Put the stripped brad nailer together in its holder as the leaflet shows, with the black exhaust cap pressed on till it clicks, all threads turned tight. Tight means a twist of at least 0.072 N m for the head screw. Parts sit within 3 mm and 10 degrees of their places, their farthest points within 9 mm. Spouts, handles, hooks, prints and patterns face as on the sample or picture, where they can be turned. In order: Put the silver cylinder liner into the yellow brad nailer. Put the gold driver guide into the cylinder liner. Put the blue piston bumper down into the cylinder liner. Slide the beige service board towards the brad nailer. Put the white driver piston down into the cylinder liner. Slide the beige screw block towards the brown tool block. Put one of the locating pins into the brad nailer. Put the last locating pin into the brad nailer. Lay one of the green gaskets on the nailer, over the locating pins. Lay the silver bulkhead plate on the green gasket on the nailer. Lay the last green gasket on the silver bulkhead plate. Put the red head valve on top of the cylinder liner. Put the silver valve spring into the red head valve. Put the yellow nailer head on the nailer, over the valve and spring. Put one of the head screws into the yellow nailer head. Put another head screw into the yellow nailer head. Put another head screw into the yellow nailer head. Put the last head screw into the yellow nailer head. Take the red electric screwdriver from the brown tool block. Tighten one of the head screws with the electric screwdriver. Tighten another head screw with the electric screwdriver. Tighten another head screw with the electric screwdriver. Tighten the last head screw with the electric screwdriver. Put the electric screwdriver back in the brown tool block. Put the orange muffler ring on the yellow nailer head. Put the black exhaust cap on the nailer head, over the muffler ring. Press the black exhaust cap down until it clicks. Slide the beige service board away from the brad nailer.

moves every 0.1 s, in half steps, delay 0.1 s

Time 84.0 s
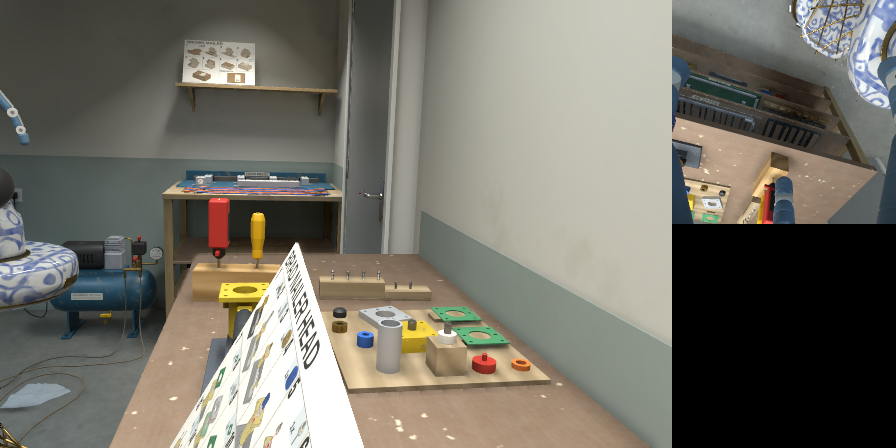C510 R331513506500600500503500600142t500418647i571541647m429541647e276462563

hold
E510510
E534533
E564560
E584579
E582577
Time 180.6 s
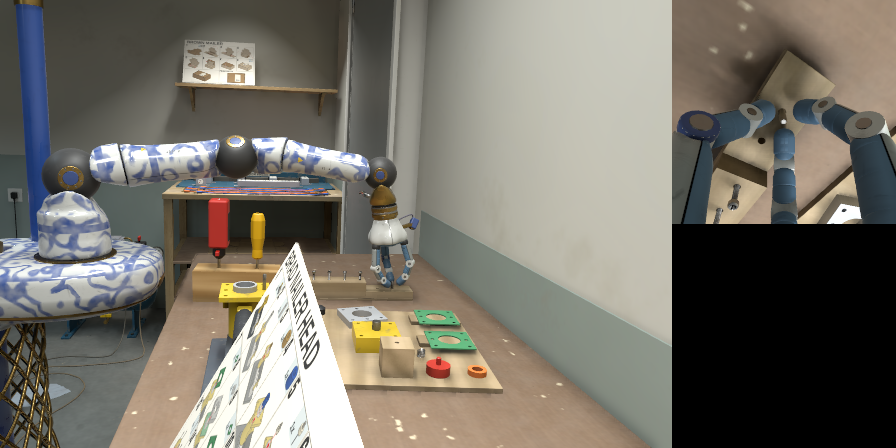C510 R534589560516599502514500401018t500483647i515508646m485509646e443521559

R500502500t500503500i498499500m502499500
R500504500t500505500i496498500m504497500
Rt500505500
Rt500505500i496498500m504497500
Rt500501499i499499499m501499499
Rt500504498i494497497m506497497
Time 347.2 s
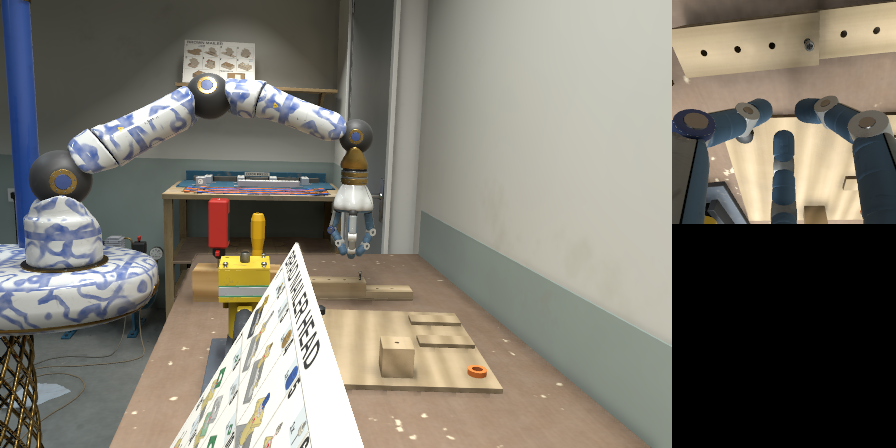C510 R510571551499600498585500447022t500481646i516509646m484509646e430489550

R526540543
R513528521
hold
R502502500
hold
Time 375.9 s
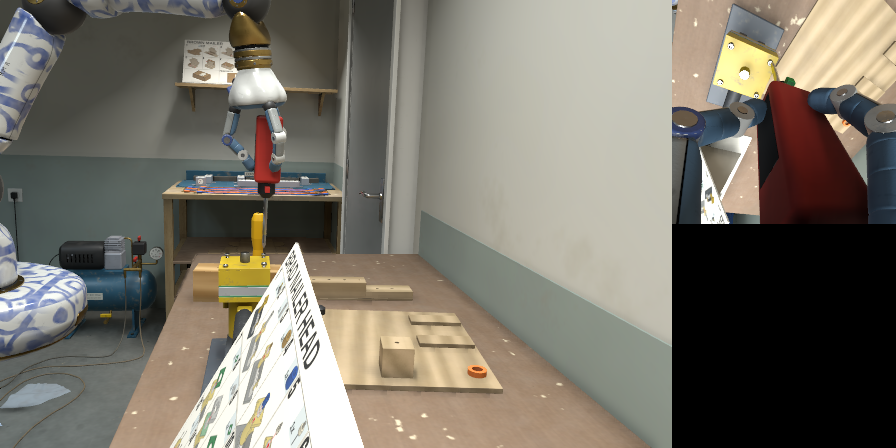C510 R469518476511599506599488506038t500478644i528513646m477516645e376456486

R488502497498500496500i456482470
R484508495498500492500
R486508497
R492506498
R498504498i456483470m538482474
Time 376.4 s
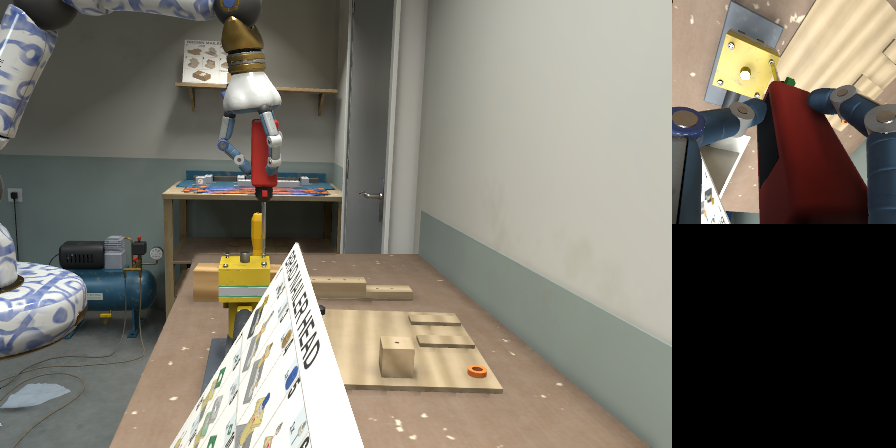C510 R468520476515599505599485506038t500478644i528513646m477516645e373455485

R496504498
R494506498
R494512500
R496514500t500522489i456483471
R496516500
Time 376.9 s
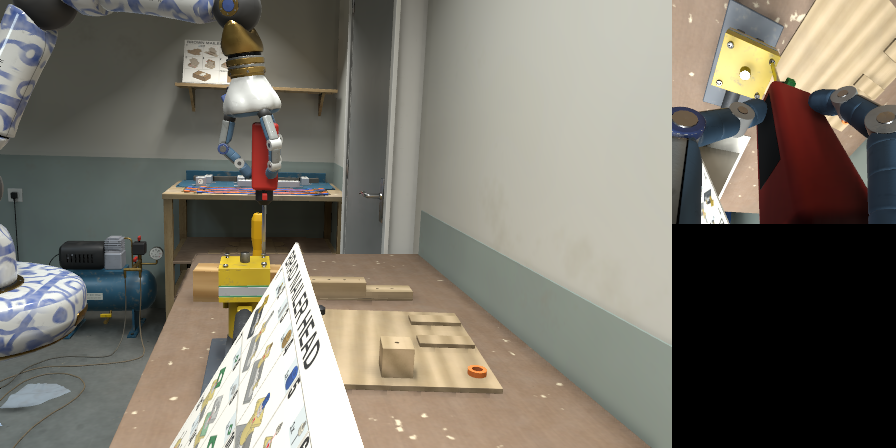C510 R468521475515599505599485506038t500478644i528514646m477515645e373455485

hold
R496518502t500525486i460478473m535478475
hold
hold
hold
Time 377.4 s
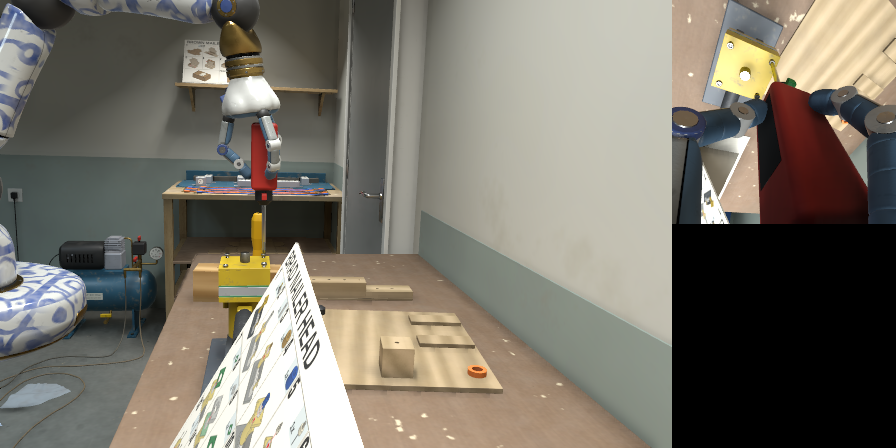C510 R468521475516599505599484506038t500478644i528514646m477515645e373455485

R498518500
hold
hold
hold
hold
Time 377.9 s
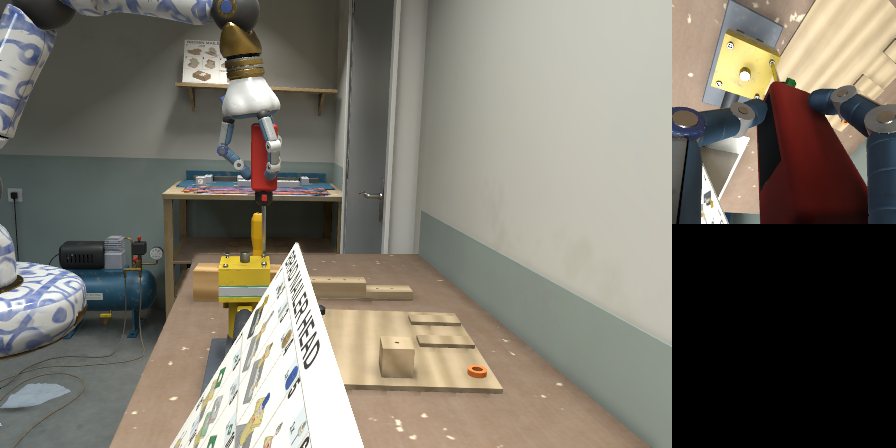C510 R468521475515599505599484506037t500478644i528513646m477515645e373455485

hold
hold
R498516502
hold
hold
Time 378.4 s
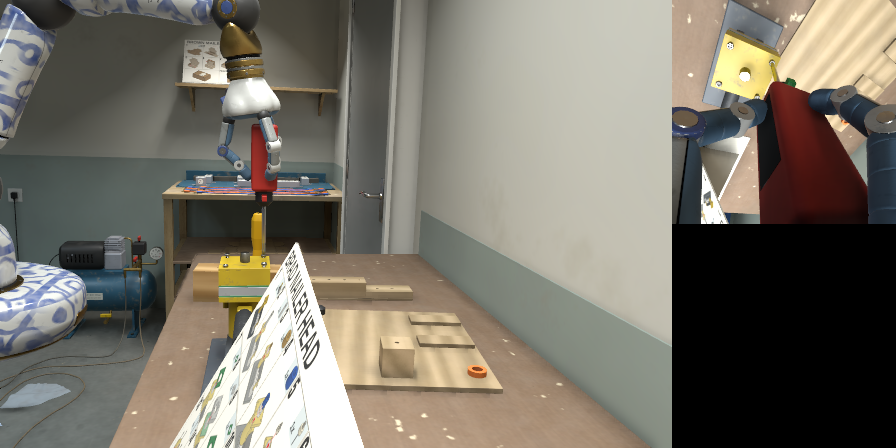C510 R468522475515599505599484506037t500478644i528513646m477515645e373455485

R496516500
hold
hold
hold
hold
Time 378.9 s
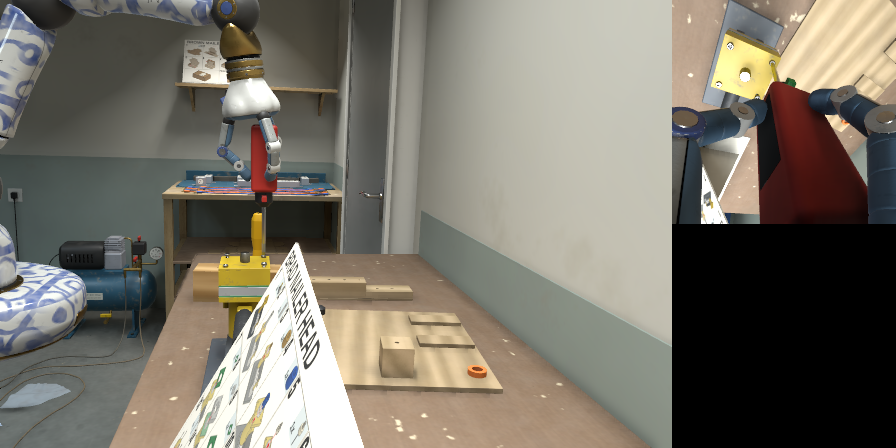C510 R468522475515599505599484506037t500478644i528513646m477515645e373455485

hold
hold
hold
R498514502i455485473m529474477
Rt500523487i452491474m525470478
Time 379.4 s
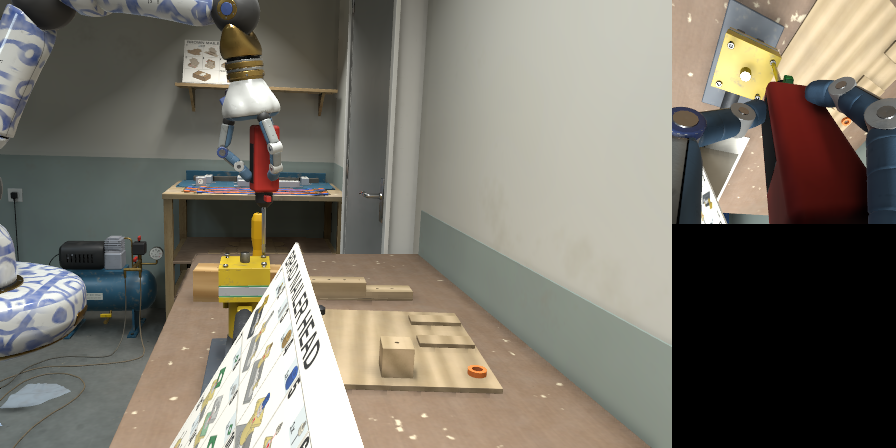C510 R468522475515599505599484507037t500480643i533506645m483520644e373455485

hold
Ri451493473m524468477
hold
hold
R498508502500494500500i450494473m525469477e547524518
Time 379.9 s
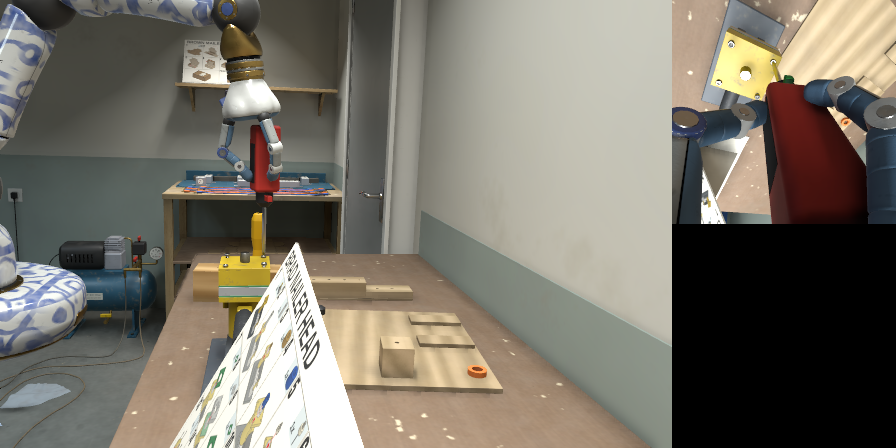C510 R468522475515599505598485508036t500480643i532506645m482517644e373455485

R498504502500482500500
R498502502500472500500i450495473
R498500500500468500500
R498498498500470500500
R496498498502472500500
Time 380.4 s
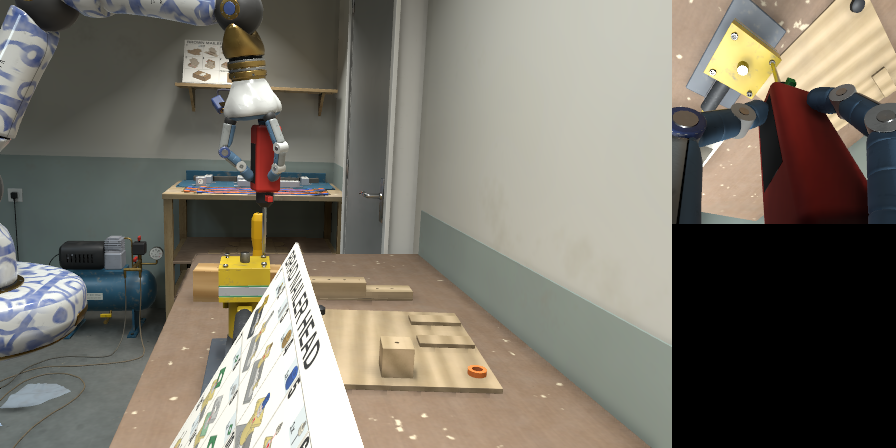C510 R468522475513599508593485534036t500480643i527513646m476511644e374455485

R496496498502474500500t501523487i456488472m533476475
R496496498500476500500t501523487i458486473m535479475
R496492498500476500500i461483474m537483476
R496490498502480498500t501523487m539486475
R496490498502488498500i465480475m541488476
